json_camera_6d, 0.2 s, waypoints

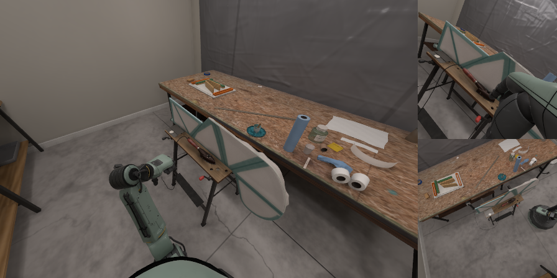R -220 164 714, 1 59 81, 53 -69 49, 78, tips 20 -10 148, 20 121 150, 8 53 90, -13 48 80. Base. Head -31 40. Camera 1559, 0 -76 -65
{"arm": {"position": [-0.220, 0.164, 0.714], "rotation": [-0.849, -0.425, 0.313, 0.528, -0.690, 0.495], "gripper": 0.078, "thumb": [0.020, -0.010, 0.148], "index": [0.020, 0.121, 0.150], "middle": [0.008, 0.053, 0.090], "ring": [-0.013, 0.048, 0.080]}, "base": [0.000, 0.000, 0.000], "head": [-0.542, 0.704]}

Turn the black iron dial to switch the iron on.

{"arm": {"position": [-0.202, 0.158, 0.736], "rotation": [-0.916, -0.297, 0.269, 0.398, -0.758, 0.517], "gripper": 0.071, "thumb": [0.020, -0.007, 0.149], "index": [0.020, 0.120, 0.150], "middle": [0.008, 0.053, 0.090], "ring": [-0.014, 0.048, 0.080]}, "base": [0.000, 0.000, 0.000], "head": [-0.543, 0.704]}
